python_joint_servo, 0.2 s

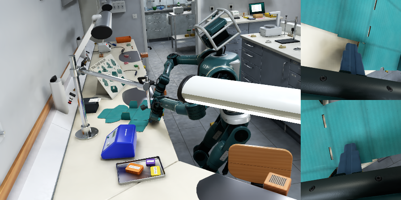R joints 86 35 -101 115 53 -80 94, 476 -121 893, 46 -8 -88, -15 -99 1, 0. L joints 79 61 -94 117 75 -44 57, 470 158 908, 38 -46 -80, -14 -88 45, 0. Torso joints 383. Base. Camera 299 1735 1715, 9 -92 -39, -99 -7 -8
right.servo_j([1.502, 0.617, -1.769, 2.003, 0.924, -1.403, 1.647])
right.gripper.move(0.000)
left.servo_j([1.386, 1.063, -1.637, 2.036, 1.303, -0.775, 0.988])
left.gripper.move(0.000)
torso.move(0.383)
base.move(0.000, 0.000, 0.000)

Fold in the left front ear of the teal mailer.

right.servo_j([1.485, 0.614, -1.775, 1.991, 0.918, -1.381, 1.649])
left.servo_j([1.398, 1.023, -1.663, 2.037, 1.268, -0.758, 1.040])
torso.move(0.385)
